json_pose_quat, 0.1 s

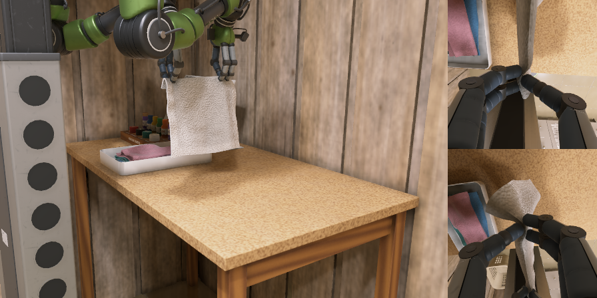R 416 -102 1099, 0 -2 -100, -16 -99 2, 0, tips 0 -7 142, 12 9 145, -12 10 145. L 256 -77 1097, 0 1 -100, -16 -99 -1, 0, tips 0 7 141, 12 -9 145, -12 -9 144. Base. Camera -405 -1042 1167, 64 73 -22, 75 -66 1
{"right": {"position": [0.416, -0.102, 1.099], "rotation": [0.011, 0.997, -0.079, -0.001], "gripper": 0.000, "thumb": [0.000, -0.007, 0.142], "index": [0.012, 0.009, 0.145], "middle": [-0.012, 0.010, 0.145]}, "left": {"position": [0.256, -0.077, 1.097], "rotation": [0.004, -0.997, 0.078, 0.001], "gripper": 0.000, "thumb": [0.000, 0.007, 0.141], "index": [0.012, -0.009, 0.145], "middle": [-0.012, -0.009, 0.144]}, "base": [0.000, 0.000, 0.000]}

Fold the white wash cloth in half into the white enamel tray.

{"right": {"position": [0.415, -0.102, 1.099], "rotation": [0.009, 0.997, -0.079, -0.002], "thumb": [0.000, 0.010, 0.133], "index": [0.012, -0.006, 0.138], "middle": [-0.012, -0.006, 0.137]}, "left": {"rotation": [0.004, -0.997, 0.079, 0.001], "thumb": [0.000, -0.009, 0.133], "index": [0.012, 0.006, 0.138], "middle": [-0.012, 0.006, 0.137]}, "base": [-0.003, 0.053, 0.009]}
